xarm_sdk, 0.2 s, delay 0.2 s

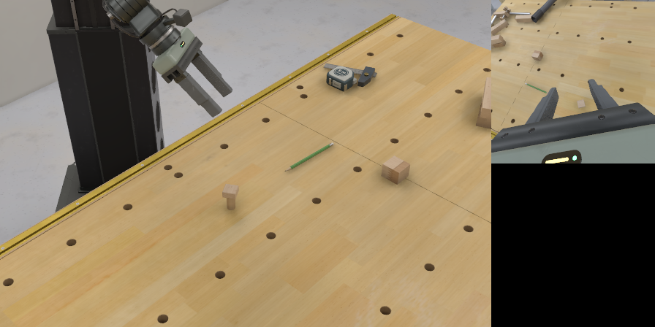R 679 392 284, 19 64 -75, 96 -29 0, 62. Camera 1838 432 1058, -78 1 -63, 2 100 -1
arm.set_servo_cartesian([679.2, 392.2, 284.4, 179.9, -41.6, 73.5])
arm.set_gripper_position(479)

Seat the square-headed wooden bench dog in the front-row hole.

arm.set_servo_cartesian([678.4, 391.8, 238.5, 179.9, -42.3, 73.5])
